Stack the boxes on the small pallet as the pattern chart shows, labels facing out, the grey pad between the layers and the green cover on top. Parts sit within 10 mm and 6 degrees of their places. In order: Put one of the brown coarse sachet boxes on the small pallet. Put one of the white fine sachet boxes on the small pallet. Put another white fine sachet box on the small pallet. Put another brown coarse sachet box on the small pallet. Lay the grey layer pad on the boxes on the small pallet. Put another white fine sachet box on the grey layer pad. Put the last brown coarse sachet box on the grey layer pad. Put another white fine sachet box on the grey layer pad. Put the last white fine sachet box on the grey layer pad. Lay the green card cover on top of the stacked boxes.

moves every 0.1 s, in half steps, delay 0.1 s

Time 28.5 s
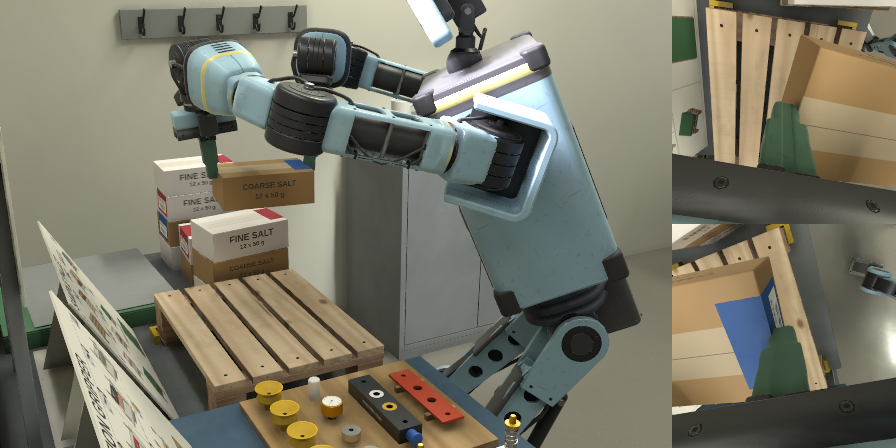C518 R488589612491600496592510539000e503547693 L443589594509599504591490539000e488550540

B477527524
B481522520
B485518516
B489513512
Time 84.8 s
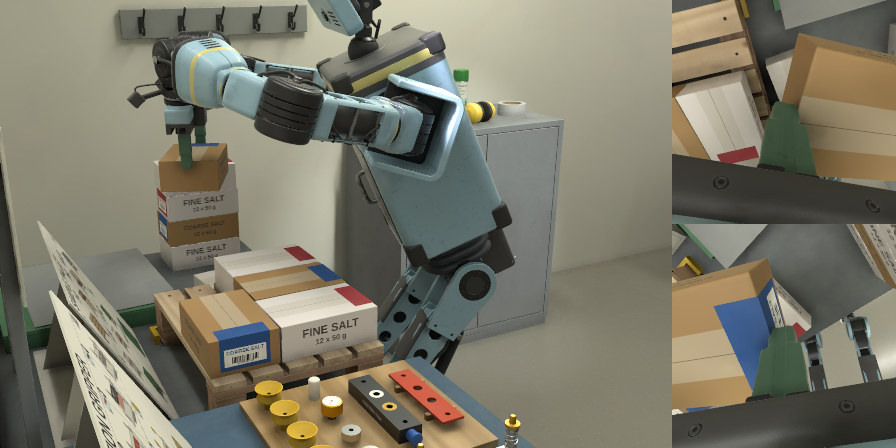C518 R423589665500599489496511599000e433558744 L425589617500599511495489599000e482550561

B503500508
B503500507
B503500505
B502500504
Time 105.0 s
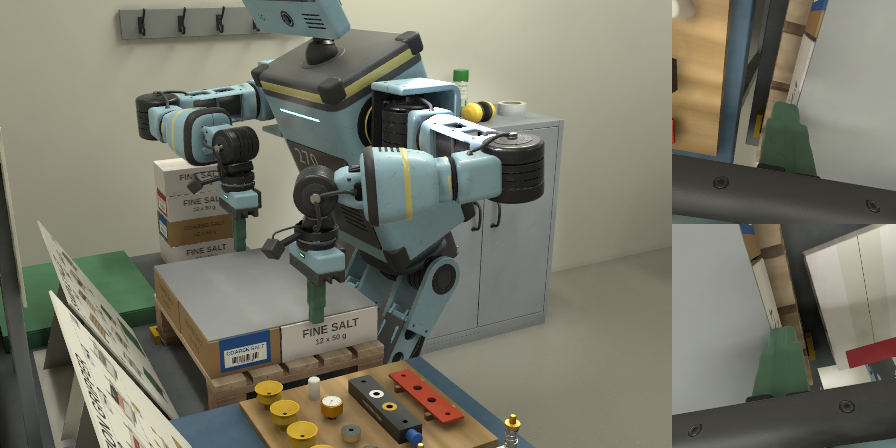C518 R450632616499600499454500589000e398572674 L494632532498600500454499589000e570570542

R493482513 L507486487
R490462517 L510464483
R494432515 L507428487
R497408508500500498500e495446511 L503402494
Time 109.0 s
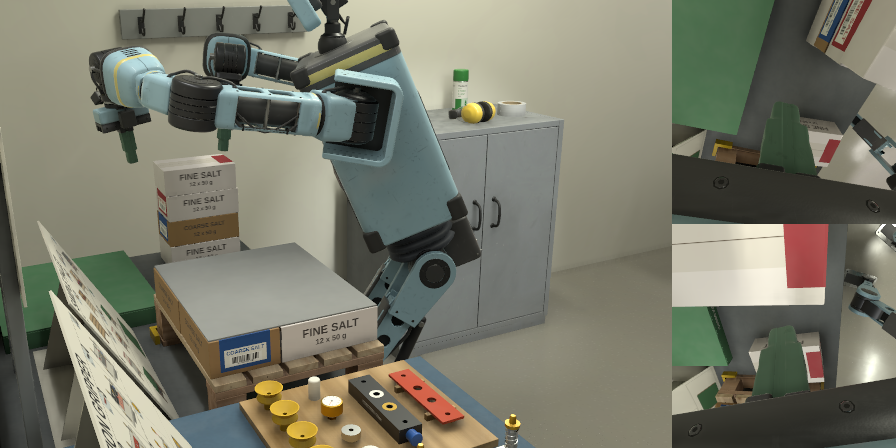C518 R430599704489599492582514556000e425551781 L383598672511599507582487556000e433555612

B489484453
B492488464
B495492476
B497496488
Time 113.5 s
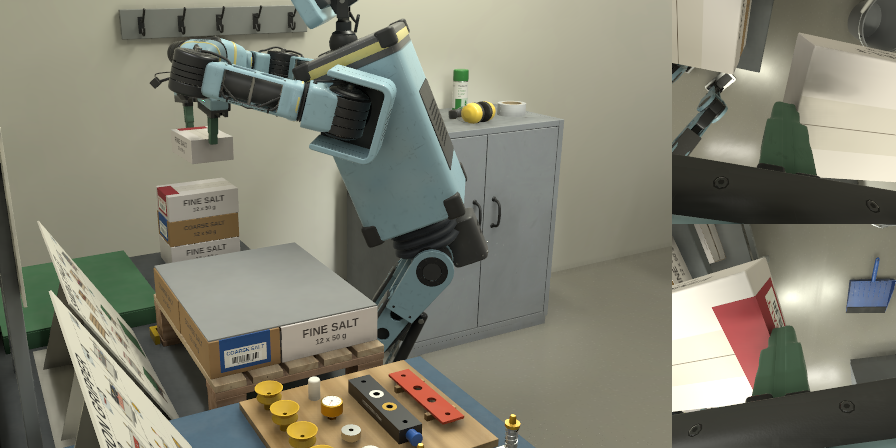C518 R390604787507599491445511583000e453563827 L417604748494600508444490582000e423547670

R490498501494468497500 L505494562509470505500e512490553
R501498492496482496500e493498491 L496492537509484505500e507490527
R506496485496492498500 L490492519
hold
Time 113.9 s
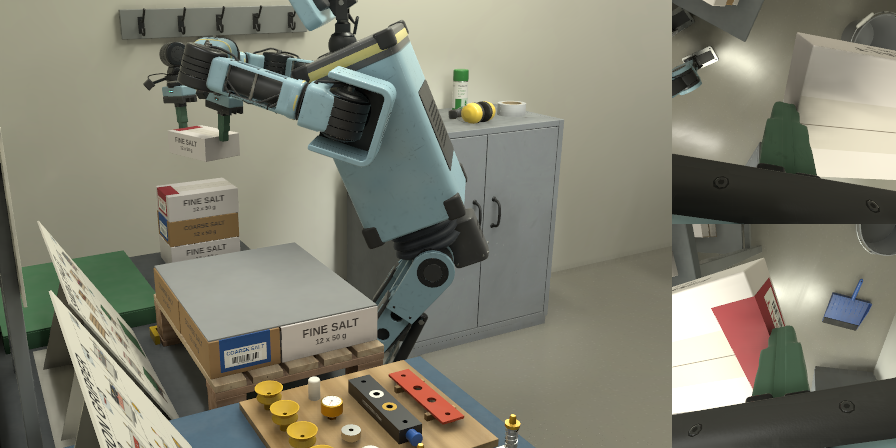C518 R387605791508599493431511571000e451563826 L420604758492599507430490571000e425545677

hold
hold
hold
hold
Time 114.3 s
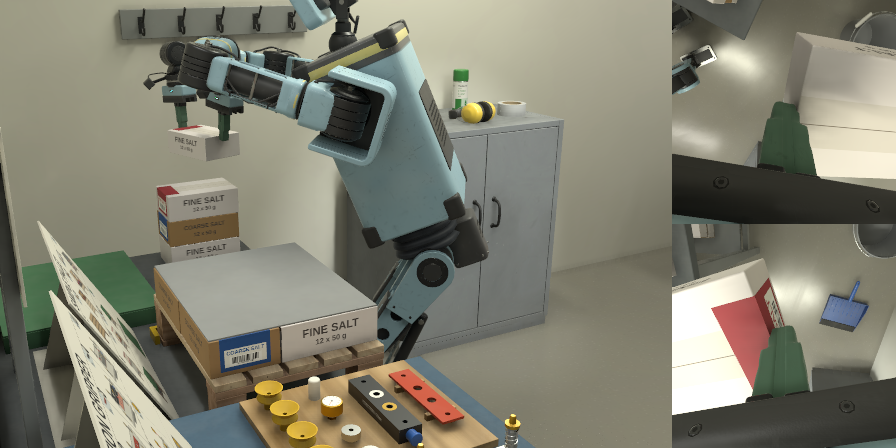C518 R386605790508599493431511571000e452563826 L420604758492599508430489571000e425545677

B500500501
B500502505
B501504512
B501506520
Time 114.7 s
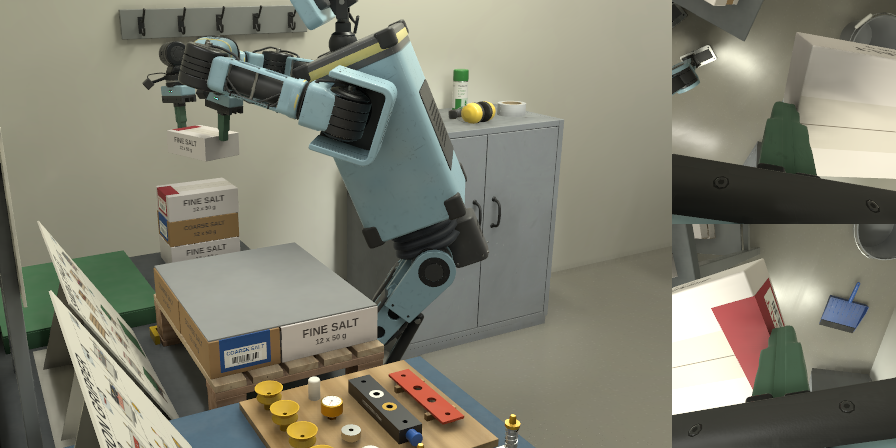C518 R386605789508599493430511571000e451563825 L419604756492599507429489570000e425545676

B502509528
B502512535
B502514542
B502516550
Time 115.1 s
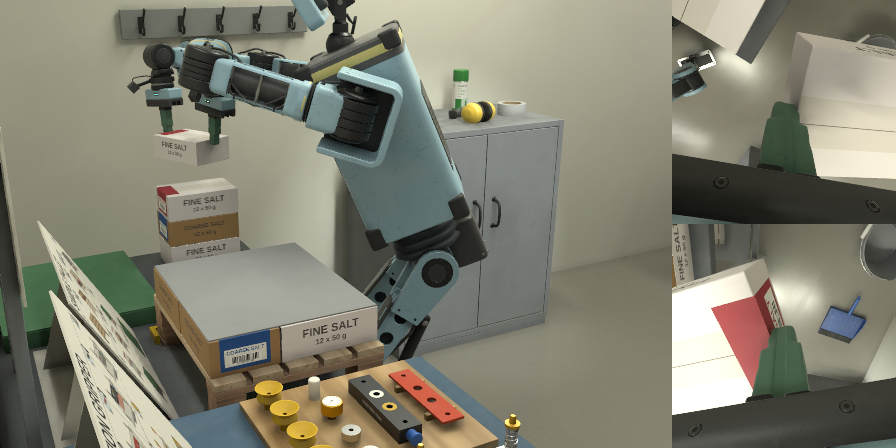C518 R378605771508599493424511564000e441563815 L415604742492599507423489563000e428545664

B502518556
B503519562
B503521567
B503523571
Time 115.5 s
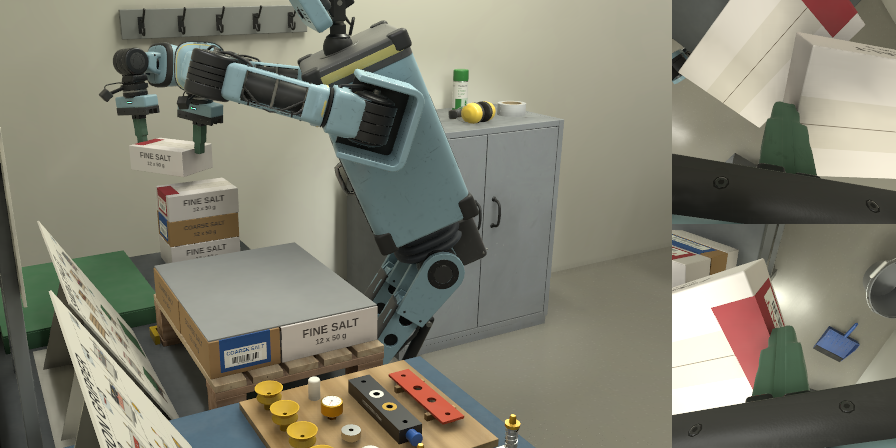C518 R368605731509599495412511547000e420563784 L410604710490599505412489546000e439545634

B503524574
B503525578
B503526580
B503526582
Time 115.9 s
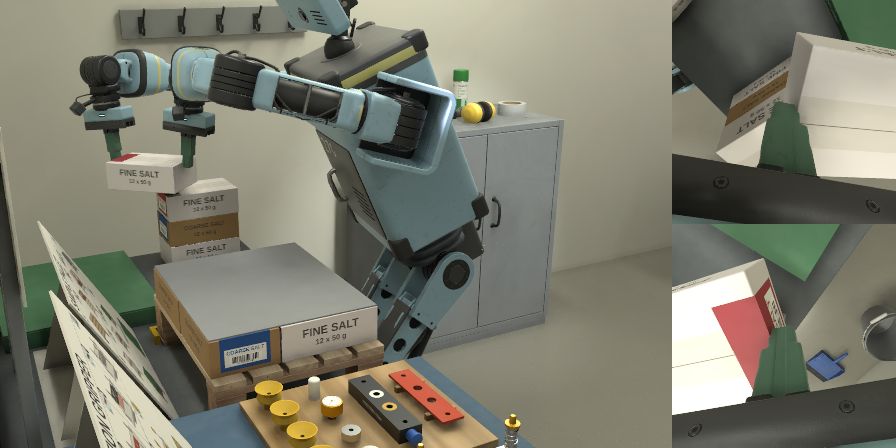C518 R366605690510599497405511528000e408563757 L411604677490599503404489528000e453545613

B503526583
B503526583
B503526581
B503526580
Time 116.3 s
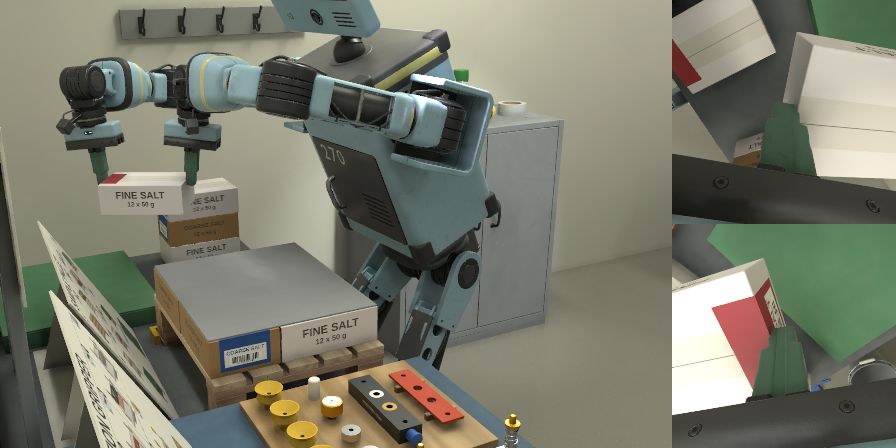C518 R376605639511599500401511504000e399563715 L423604638489599500401489503000e479545586

B503525578
B503524575
B503523570
B502521566
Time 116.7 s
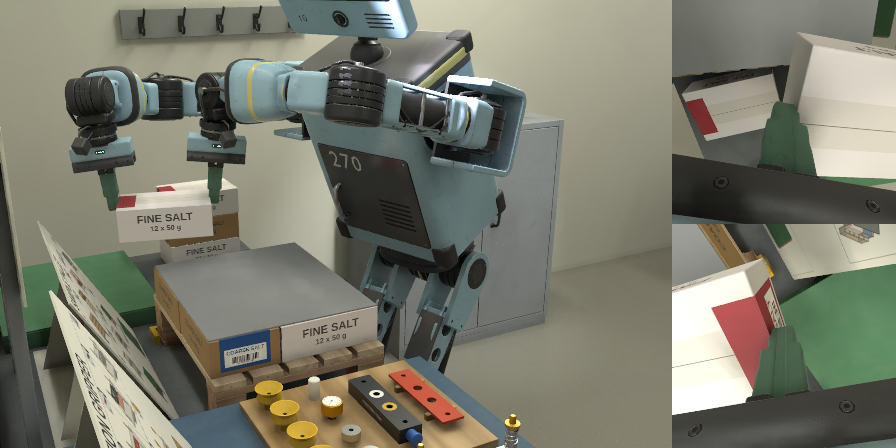C518 R396605596510599503403511480000e401563674 L442604606489599498403489480000e509545568

B502519561
B502517555
B503516549
B503514542
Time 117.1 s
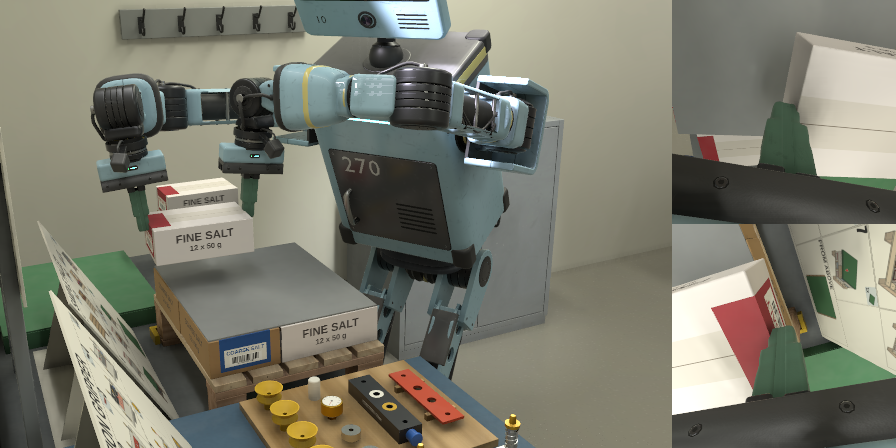C518 R418605567510599504408510463000e409563643 L461604585490599496408489463000e535545559

B502511535
B501508527
B501506519
B501504511
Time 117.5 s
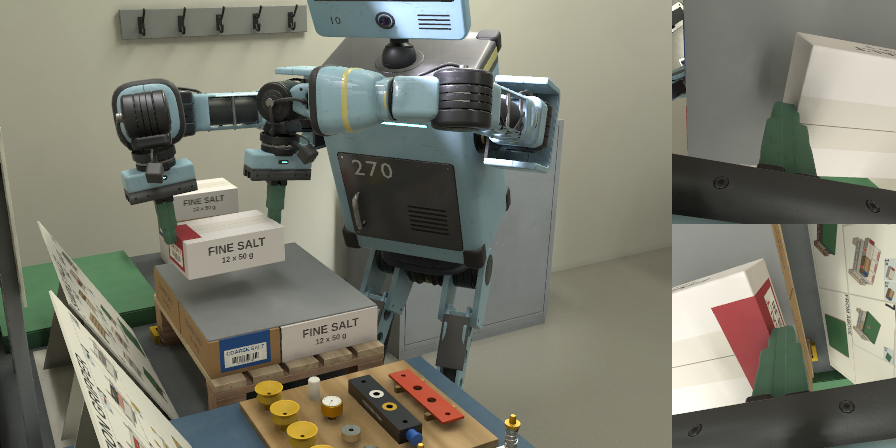C518 R432605552509599505412510454000e417563626 L473604574490599495412489454000e551546556

hold
hold
hold
hold
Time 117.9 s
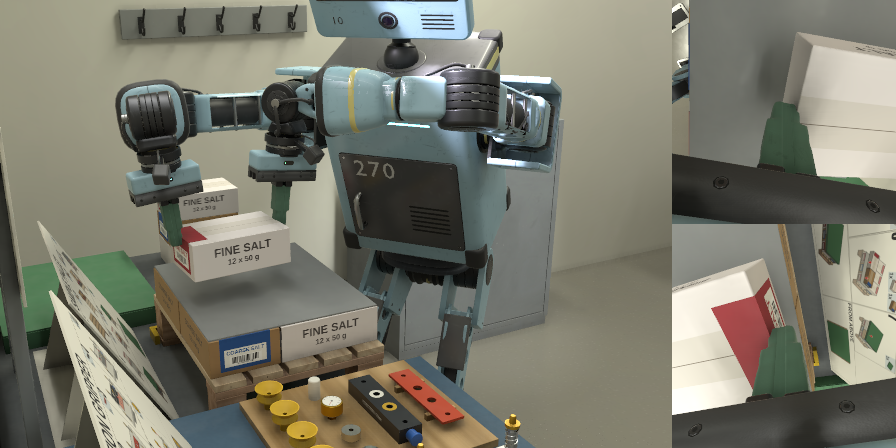C518 R434605551509599505412510453000e418563623 L475604573491599495413489453000e554546556

hold
R513512511503502494500 L485508490497502506500
R504528518503506494500 L481526492497506506500
R500544520503506492500 L479542492497508506500
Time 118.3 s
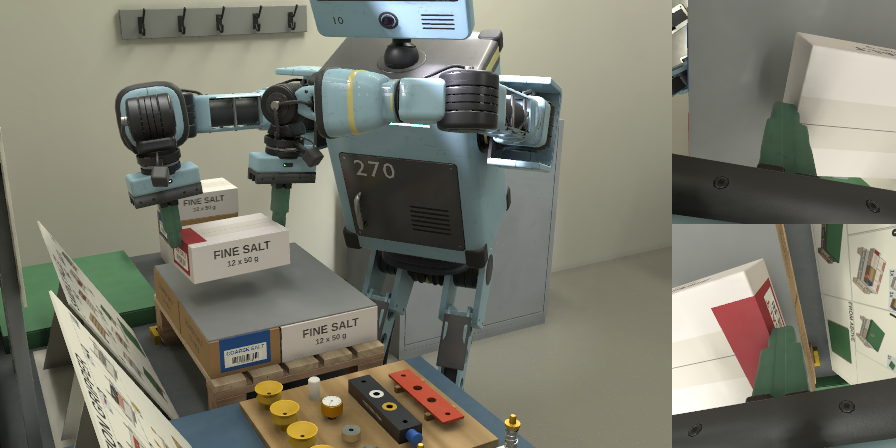C518 R433607551509599505411510455000e418563623 L474606573491599495412490454000e554546556

R504550516503506494500 L479546492497508506500
R509544511 L483538492
R515530506 L487524491
R519516506 L489512491
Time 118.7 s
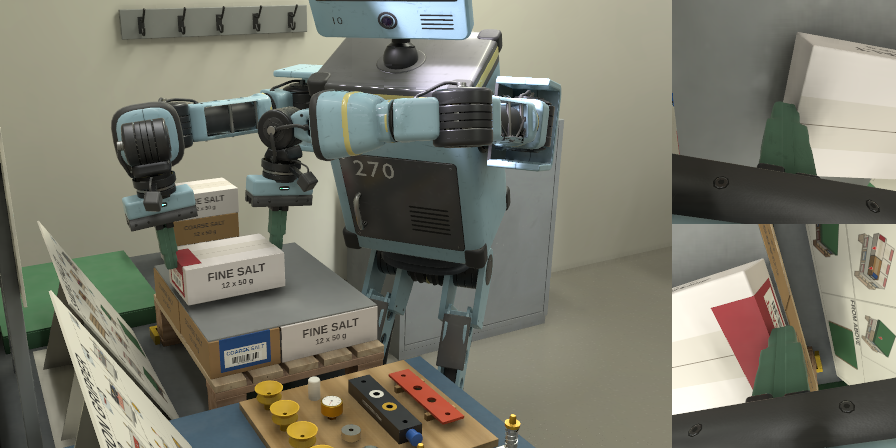C518 R431617553510599505410511459000e415569627 L473616573491599496410490458000e552552555

R519508506 L489506491
R517502504 L487500491
hold
hold
R508498503 L493494495
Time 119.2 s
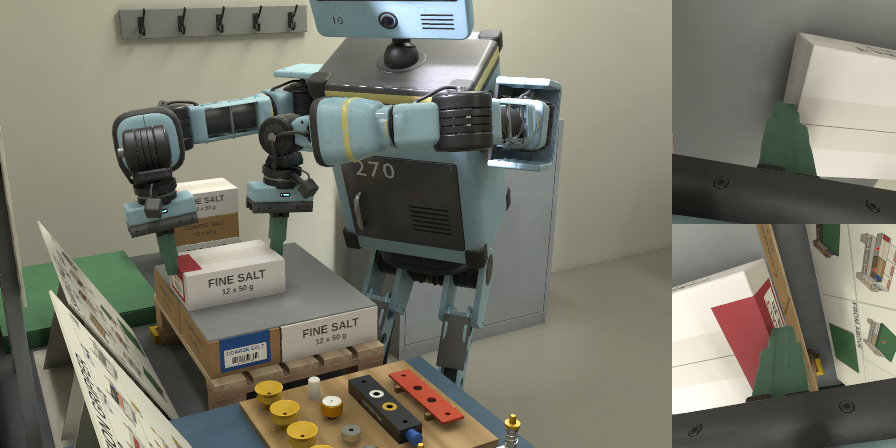C518 R431619553510599505410511459000e415570627 L473619574490599496410490458000e552554555

R500496500501500494500 L500492498495502507500
R494492497 L508488501e512482497
R487482495 L513480507
R489450495 L513454507
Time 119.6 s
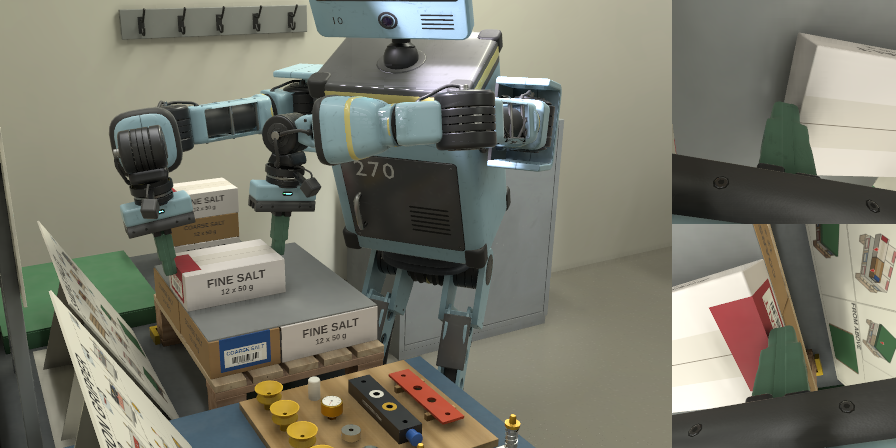C518 R430619553512599505410513459000e415570626 L474618574488599494410487459000e553553554

R496430498502498498500e507460493 L509432507500498502500
R508440503502488500500 L514442531500488500500
R521466506500476500500 L520468554500476500500
R523492505500476500500 L516494557500476500500
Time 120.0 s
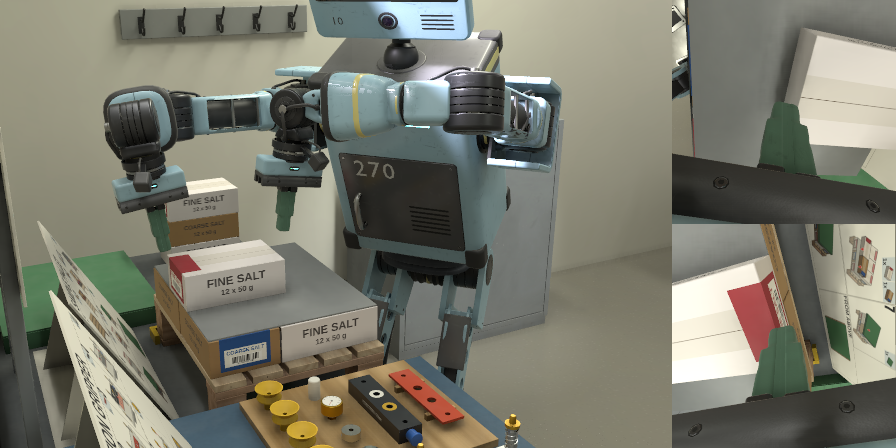C518 R429607552512599507411514456000e416564625 L477606577488599494412486455000e556546555

R519506506500482500500 L511508541500482500500
R510510503500490500500 L506510521
R504504500
hold
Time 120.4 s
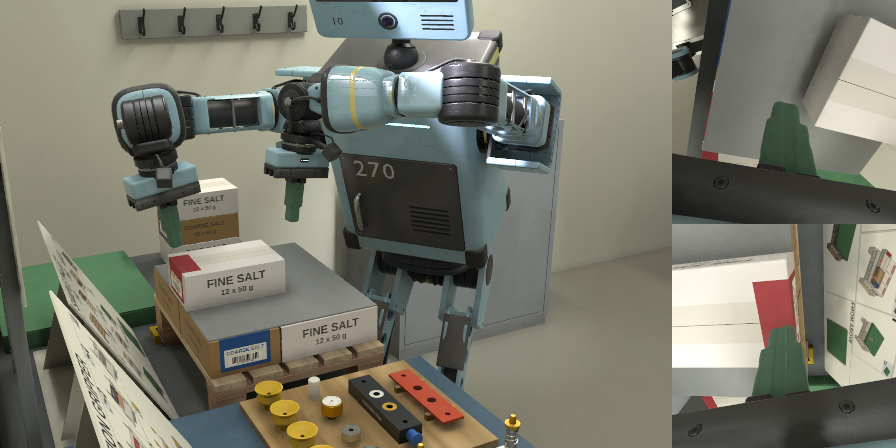C518 R433607554512599508419514444000e417564624 L480606586488599492418486444000e554544556

hold
hold
L500500500500498500500 B498498499
B495495499
L498500502500500500500 B491491498
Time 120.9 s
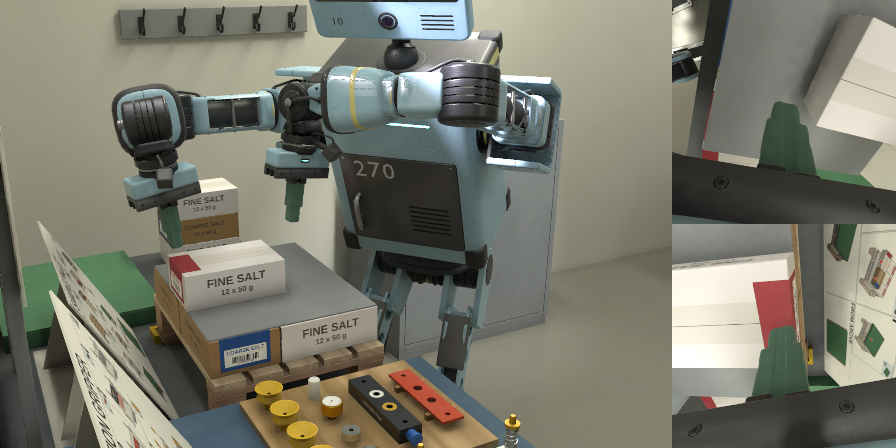C518 R433607554512599508418514444000e416564625 L479607587488599492419486443000e554544557

B487488498
B483484497
L500498502 B480481497
B477478496
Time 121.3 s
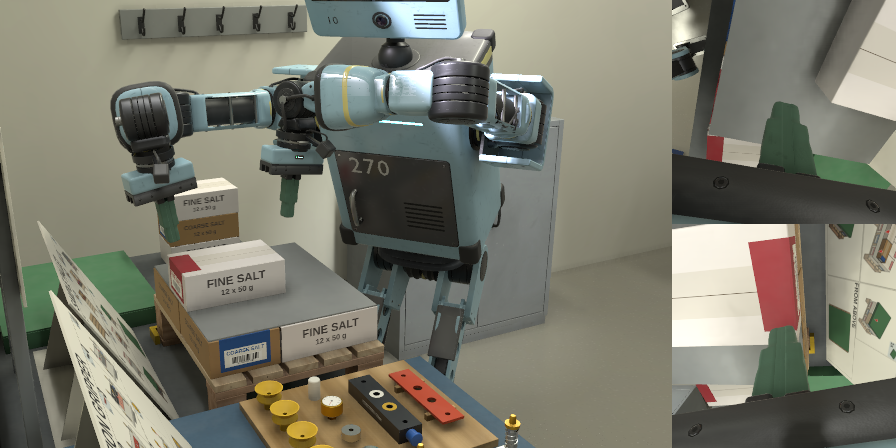C518 R429607563512599508418514444000e414564633 L476607595488599492418486444000e551544564

B475476495
B472473494
B469471494
B466468494
